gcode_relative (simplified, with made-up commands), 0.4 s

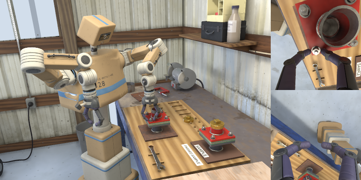R 301 -304 242, 0 1 -100, -100 0 0, 24, tips 0 -21 130, 0 20 130. L 357 72 134, 0 0 -100, 79 61 0, 25, tips 0 21 146, 0 -21 147. Base. Camera 1109 -952 740, -61 73 -32, 78 62 -7

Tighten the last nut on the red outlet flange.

T1 G91 G1 X0.0 Y0.0 Z0.0 A0.0 B0.0 C0.0 S24.5
T2 G91 G1 X0.0 Y0.3 Z0.8 A-0.1 B-0.2 C0.1 S18.6
T2 M100 (thumb) 0.0 -4.2 0.5
T2 M100 (index) 0.0 5.9 -0.1
